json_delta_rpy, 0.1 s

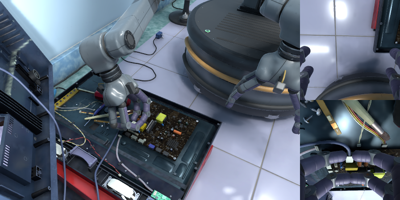R 561 -223 85, -1 46 -89, -100 -2 1, 8, tips 22 -14 156, 22 13 156, -22 7 154, -22 -6 154. L 421 96 204, 0 0 -100, 0 -100 0, 151, tips 22 88 176, 22 -88 176, -22 -88 176, -22 88 176. Camera 975 55 666, -63 -36 -69, -51 86 2

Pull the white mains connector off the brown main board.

{"right": {"position": {"x": -0.1, "y": -0.1, "z": 1.2}, "grip": 0.00, "ring": {"ring_x": 0.0, "ring_y": 0.9, "ring_z": -0.9}}, "left": {"position": {"x": -0.2, "y": 0.1, "z": -0.4}}}
